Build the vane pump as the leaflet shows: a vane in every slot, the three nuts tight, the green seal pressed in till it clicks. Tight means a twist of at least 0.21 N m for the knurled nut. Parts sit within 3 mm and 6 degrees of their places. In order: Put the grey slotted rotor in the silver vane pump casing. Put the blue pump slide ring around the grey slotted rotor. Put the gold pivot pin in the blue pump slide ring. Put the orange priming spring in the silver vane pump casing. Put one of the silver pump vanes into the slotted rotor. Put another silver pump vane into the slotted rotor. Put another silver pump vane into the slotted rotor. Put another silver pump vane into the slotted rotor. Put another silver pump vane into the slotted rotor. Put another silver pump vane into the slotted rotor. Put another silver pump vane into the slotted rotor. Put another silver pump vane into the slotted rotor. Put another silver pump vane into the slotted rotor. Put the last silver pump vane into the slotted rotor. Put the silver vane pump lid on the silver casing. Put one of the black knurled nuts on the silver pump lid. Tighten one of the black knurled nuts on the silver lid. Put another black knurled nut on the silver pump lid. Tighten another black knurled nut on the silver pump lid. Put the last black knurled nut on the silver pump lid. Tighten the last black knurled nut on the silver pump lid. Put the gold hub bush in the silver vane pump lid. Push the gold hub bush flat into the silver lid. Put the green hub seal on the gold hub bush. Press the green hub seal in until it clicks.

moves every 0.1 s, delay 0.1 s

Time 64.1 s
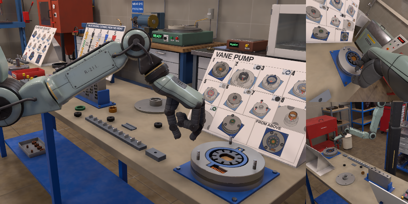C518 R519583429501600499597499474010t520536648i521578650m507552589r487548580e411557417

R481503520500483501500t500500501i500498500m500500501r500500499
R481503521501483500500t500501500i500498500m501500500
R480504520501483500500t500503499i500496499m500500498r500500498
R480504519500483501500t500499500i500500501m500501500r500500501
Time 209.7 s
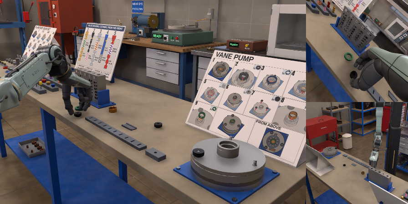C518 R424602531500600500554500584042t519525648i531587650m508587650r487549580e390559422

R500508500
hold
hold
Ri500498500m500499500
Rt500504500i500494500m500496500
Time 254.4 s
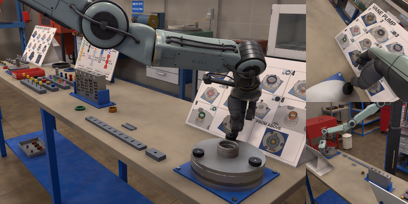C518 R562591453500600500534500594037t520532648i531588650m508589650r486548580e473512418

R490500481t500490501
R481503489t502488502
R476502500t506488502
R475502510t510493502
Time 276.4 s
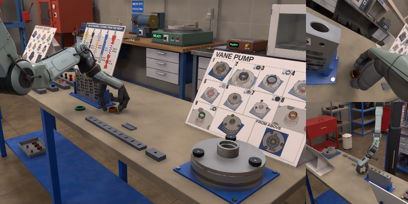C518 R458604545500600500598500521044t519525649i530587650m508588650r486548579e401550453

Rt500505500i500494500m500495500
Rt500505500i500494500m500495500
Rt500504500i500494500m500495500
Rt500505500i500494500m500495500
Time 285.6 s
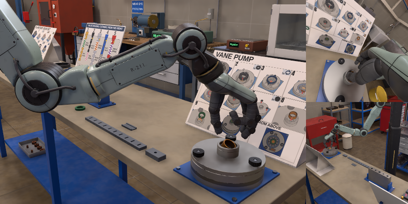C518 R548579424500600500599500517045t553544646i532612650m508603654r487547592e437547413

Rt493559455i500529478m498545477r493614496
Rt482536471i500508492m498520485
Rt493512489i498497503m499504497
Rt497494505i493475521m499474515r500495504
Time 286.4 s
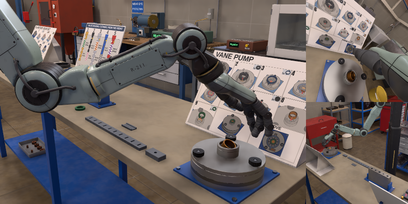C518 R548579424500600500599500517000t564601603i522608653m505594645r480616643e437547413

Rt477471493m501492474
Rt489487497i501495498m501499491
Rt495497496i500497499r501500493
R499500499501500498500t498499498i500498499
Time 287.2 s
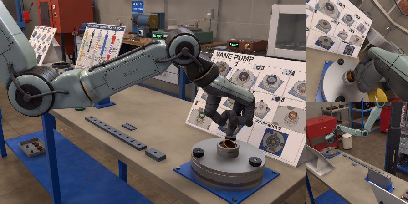C518 R548579423509600503598491517000t528554597i523558649m508552590r487548580e432549412

R495505494507500486500
R496506496506500489500
R497509498504500493500
R499511500502500496500
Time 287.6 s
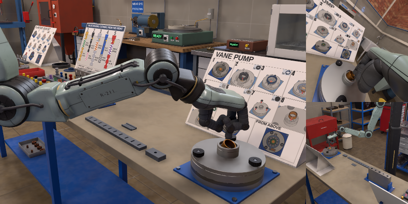C518 R547581421528595514594471515000t527553596i523558649m508552590r486548580e420554410

R499513501
R499512501
R499510502i500498500
R499509502
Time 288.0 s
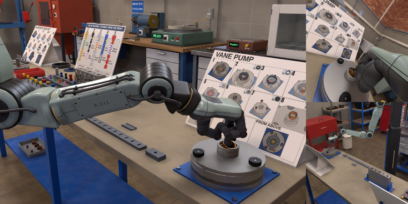C518 R547586422531594515593467515000t527553596i523558649m508552590r486548580e417555410

R499508502i500499500
R499506500
R500504499
R502502497
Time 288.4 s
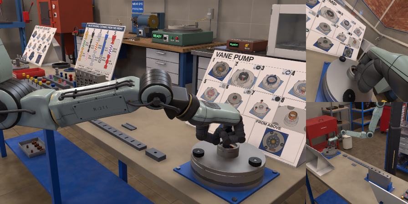C518 R546590422531594515593467515000t527553596i523557649m508552590r486548580e416556410

R502499496
R502498497
R502497498
R501496500
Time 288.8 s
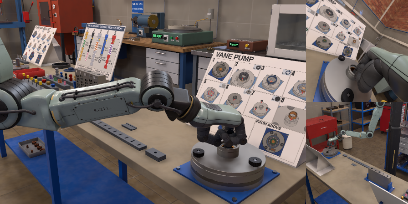C518 R547590421531594515593467515000t527553596i523557649m508552590r486548580e417555410

R499497501
R497498502
R496498504
R498493504
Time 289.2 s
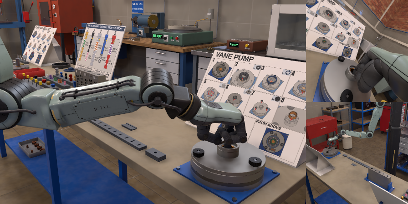C518 R547589421531594515593467515000t527553596i523557649m508552590r486548580e417555410

R499487502
R500484501500500501500
R501485501499500503500
R503488502496500507500
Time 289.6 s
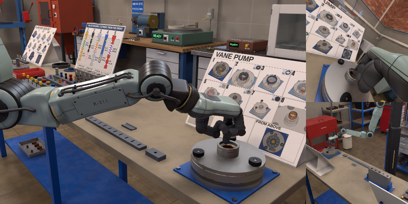C518 R546584422530594515593467514000t527553596i523557649m508552590r486548580e417555410

R505490503494500511500
R506492503493500514500
R506493504492500515500
R505494503493500513500
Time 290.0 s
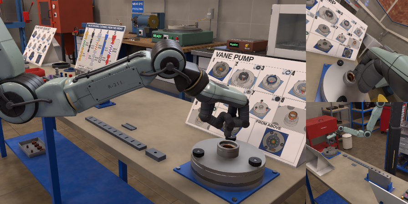C518 R547579423516598508597483516000t527553596i523557649m508552590r486548580e427552411

R504495502495500510500
R502497501497500506500
R501498500
R500499500500500501500
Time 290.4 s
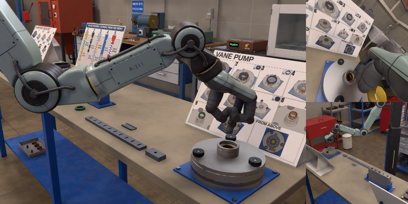C518 R548578424501600500599499517000t527553596i523557649m508552590r486548580e437547413

hold
hold
hold
R500502499502500496500
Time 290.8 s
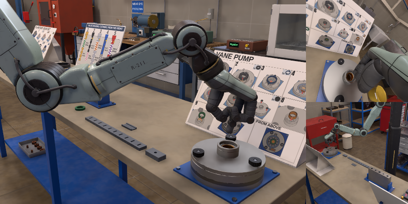C518 R548577424500600500599500517000t527553596i523557649m508552590r486548580e438546413

R499503498504500492500
R498505496506500488500
R498506495507500485500
R498506495508500485500
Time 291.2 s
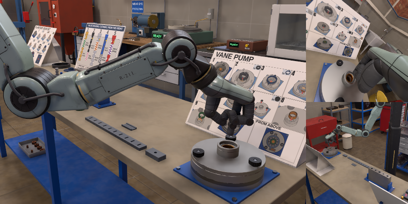C518 R549579423514599506598485517000t527553596i523557649m508552590r486548580e431550411

R498506496507500487500
R499509498505500491500
R499512499503500495500
R499513500
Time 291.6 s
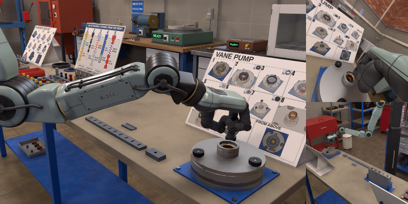C518 R549582422530594515594468515000t527553596i523557649m508552590r486548580e421554410

R499512501500500499500
R498511502
R498510502
R499508501
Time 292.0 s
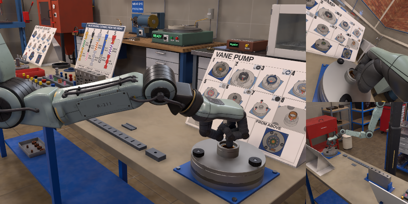C518 R548587422531594515593467515000t527553596i523557649m508552590r486548580e418555410

R499508500
R500506499
R502502498
R503499497
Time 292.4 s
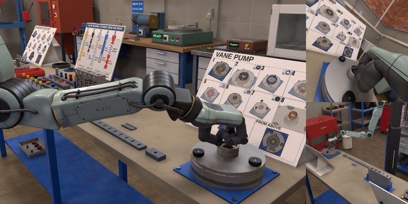C518 R548590422531594515593467514000t527553596i523557649m508552590r486548580e417555410

R503498498
R502497499
R501497499
R500497499
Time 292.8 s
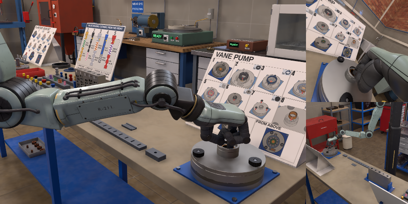C518 R549589422531594515593467515000t527553596i523556649m508552590r486548580e419555410

R498497500
R497498502
R496498504i500501500
R497491503
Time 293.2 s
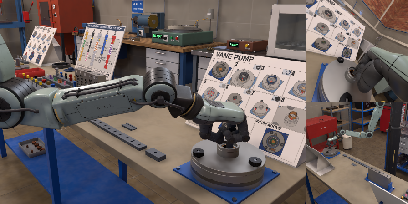C518 R548588422531594515593467514000t527553596i523557649m508552590r486548580e418555410

R499485501
R501483502499500502500
R501486502498500504500
R502489502496500509500
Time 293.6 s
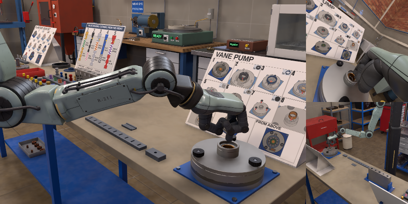C518 R548582423529595514594469515000t527553596i523558649m508552590r486548580e419555410

R503492502494500513500
R504493503492500515500
R504494503492500515500
R503494502494500512500
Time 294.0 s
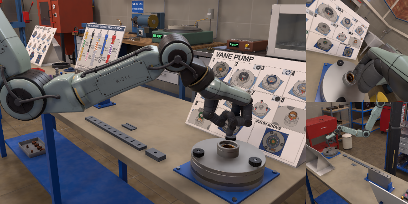C518 R548579424511599505598489517000t527553596i523558649m508552590r486548580e429551411

R501496502496500508500
R500498501498500504500
hold
R500499499
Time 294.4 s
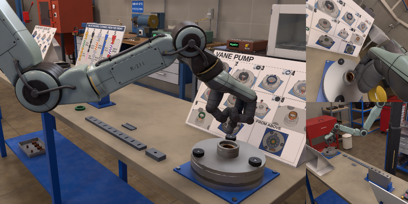C518 R548578424500600500599500517000t527553596i523558649m508552590r486548580e437547413

hold
hold
R500500501
hold
R501500501
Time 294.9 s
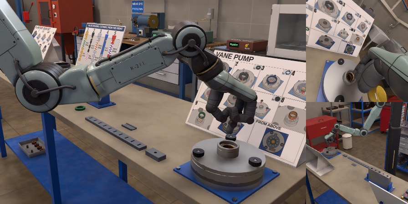C518 R548578424500600500599500517000t527553596i523558649m508552590r486548580e437547413

R501500501
hold
hold
R498501499502500496500
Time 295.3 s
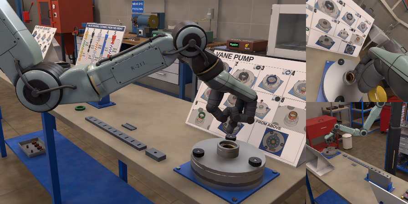C518 R548578424500600500599500517000t527553596i523558649m508552590r486548580e437546413

R496503499504500492500
R494505498506500488500
R494505497507500485500
R494506497508500485500
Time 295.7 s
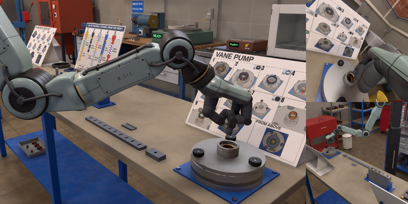C518 R547579424514599507597485516000t527553596i523558649m508552590r486548580e430550412

R495507498507500487500
R497509499505500491500
R499512499
R501513498
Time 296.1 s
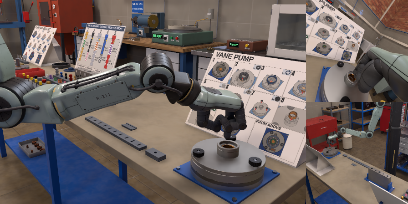C518 R546582423530594515594468514000t527553596i523558649m508552590r486548580e418555410

R502512499500500499500
R501511499
R501509499
R501508499
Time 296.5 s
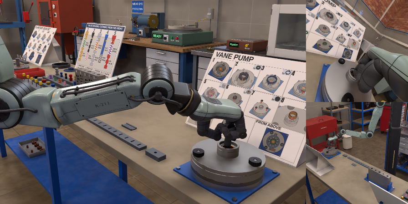C518 R547587423531594515593467515000t527553596i523558649m508552590r486548580e417555410

R501508499
R499506500
R498502501
R497498502
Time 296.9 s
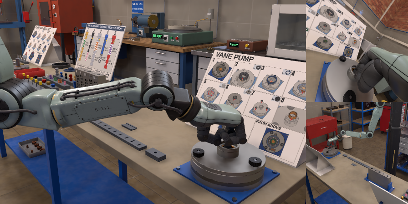C518 R547590423531594515593467514000t527553596i523558649m508552590r486548580e417555410

R497497502
R497498502
R498497501
R500497501i499503501
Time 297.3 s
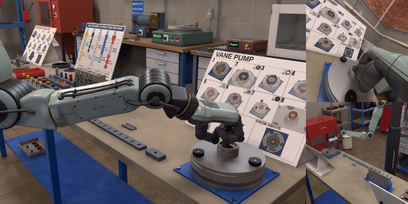C518 R546589424531594515593467514000t527553596i523559649m508552590r486548580e416556410

R502498499i499503501
R504499497i500499500
R505497497i501496499
R503491498i501497499
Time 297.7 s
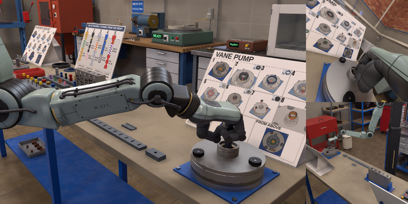C518 R547588423531594515593467514000t527553596i523560650m508552590r486548580e417555410

R501485499
R500483501499500502500
R501485502498500504500i500499500
R503489502496500509500
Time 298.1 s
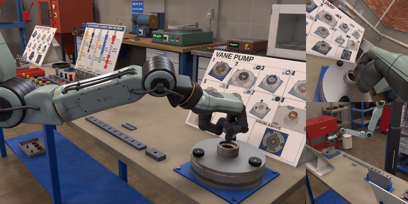C518 R547582423529595514594469515000t527553596i524558649m508552590r486548580e419555410

R503493501494500513500i499500500
R503493503492500515500
R503493503492500515500
R503494503494500512500
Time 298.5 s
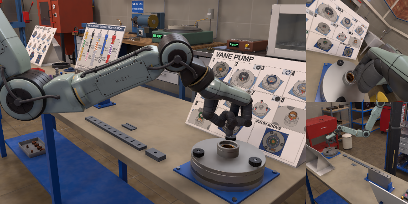C518 R548579423510599505598489517000t527553596i523558649m508552590r486548580e429551411

R502496502496500508500
R501498500498500504500
hold
R500499500
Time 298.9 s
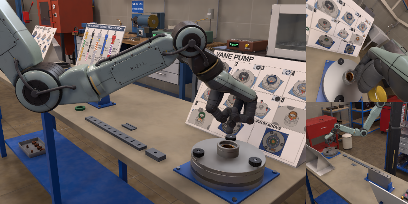C518 R548578424500600500599500517000t527553596i523557649m508552590r486548580e437547413

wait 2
R500500501
Rt500500503i499504501
Rt499498521i498520504
Rt496478545i497537505
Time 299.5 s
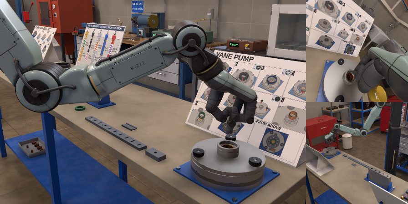C518 R548577424500600500599500517000t527553597i523558649m508552590r486548580e437546413

Rt493451549i496558500
Rt494439530i498548498
Rt497459509i500533494
Rt499479498i501514496
